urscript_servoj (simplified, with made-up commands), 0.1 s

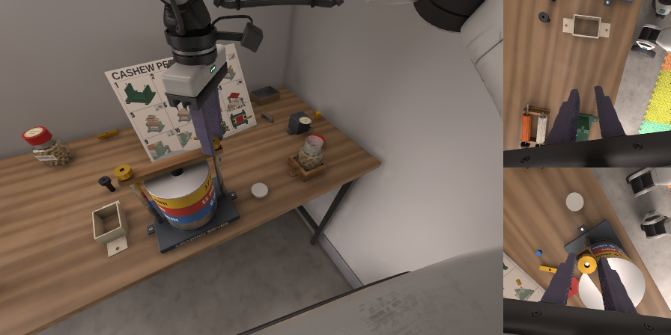R joints 116 15 -104 83 -64 87 6, 473 -38 227, 0 0 -100, -85 52 0, 36. L joints 127 63 -103 93 108 -109 -30, 429 380 303, 0 0 -100, -88 -48 0, 25. Torso joints 341. Base. Head -17 49. Camera 145 -23 507, 63 -19 -75, -29 -96 0
right: servoj([2.0246, 0.2546, -1.8176, 1.4460, -1.1234, 1.5124, 0.1046])
right: rq_move(183)
left: servoj([2.2143, 1.1030, -1.7935, 1.6214, 1.8834, -1.9067, -0.5310])
left: rq_move(206)
set_torso([0.341])
set_base([0.000, 0.000, 0.0000])
set_head([-0.2985, 0.8507])

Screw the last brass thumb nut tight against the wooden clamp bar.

right: servoj([1.9847, 0.2622, -1.7599, 1.4388, -1.1622, 1.5548, -0.3677])
left: servoj([2.2153, 1.1022, -1.7930, 1.6199, 1.8840, -1.9084, -0.5314])
set_base([0.000, 0.000, -0.0002])
